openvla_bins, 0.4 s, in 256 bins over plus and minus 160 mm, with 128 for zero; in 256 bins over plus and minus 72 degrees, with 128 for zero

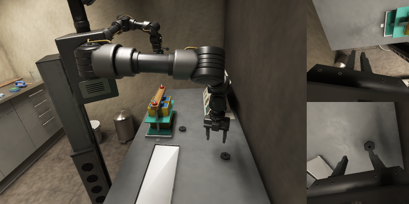R 309 182 866, 12 89 44, 89 10 -44, 64. L 45 -288 1404, 13 89 44, -53 44 -72, 16. Base. Camera 1486, -13 -89 -44

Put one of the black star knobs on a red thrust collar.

156 155 118 128 128 128 148 128 128 128 128 128 128 38 128 128 128
